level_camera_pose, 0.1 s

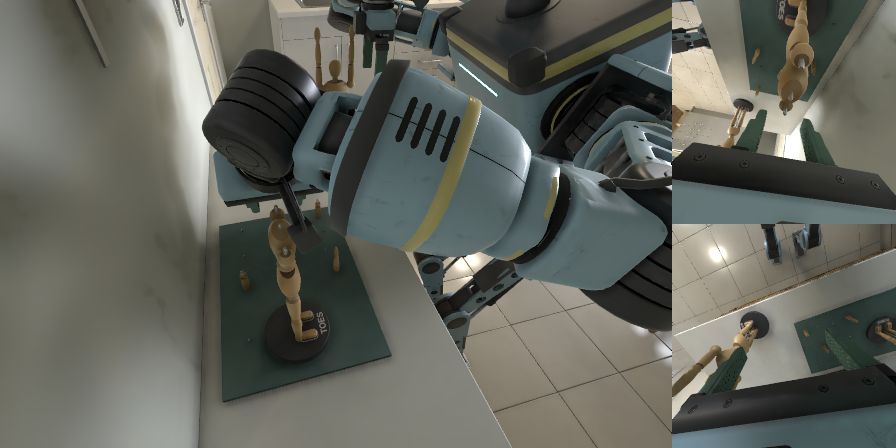R 81 258 761, 0 100 0, 13 0 -99, 110. L -83 288 348, -13 84 53, -97 0 -24, 48. Base. Camera 629, 0 69 72, 100 0 0
R520564440500600500513500401110 L479572337487584553403500476048 B500500500

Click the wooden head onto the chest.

R520565440 L478575348491589546402500482048
